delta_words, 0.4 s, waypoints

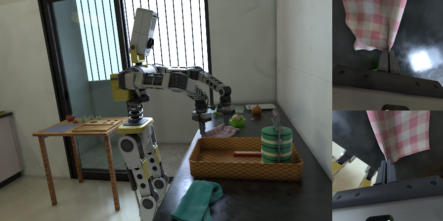R 170 456 1436, 0 100 0, 64 0 -77, 2. L 340 458 1583, -1 100 0, -64 0 77, 2. Base. Camera 495, -2 21 98, 100 9 0

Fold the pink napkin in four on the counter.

R left 17 down 15 away 21 close 2 L left 18 down 14 away 21 tipaway 0 close 2
